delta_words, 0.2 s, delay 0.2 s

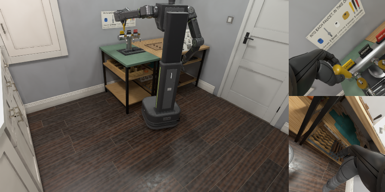R 522 855 1997, 20 98 -2, -40 10 91, 81, tips 13 -10 103, 18 89 104, 3 90 105, -11 90 102, -24 88 86. L -232 402 2217, -5 99 10, 54 11 -83, 22, tips 14 -21 104, 20 -55 105, 6 -55 105, -9 -36 47, -19 -35 43. Base. Camera 1515, 3 55 84, 100 -5 0

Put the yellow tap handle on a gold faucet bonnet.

R right 0 tipaway 0t500500500i500500500m500500500r500500500l500500500 L right 5 down 9 away 3 tipnear 4 ccw 2 tipright 3 close 15t502478493i499511496m500511496r500500500l500500500 B500500500
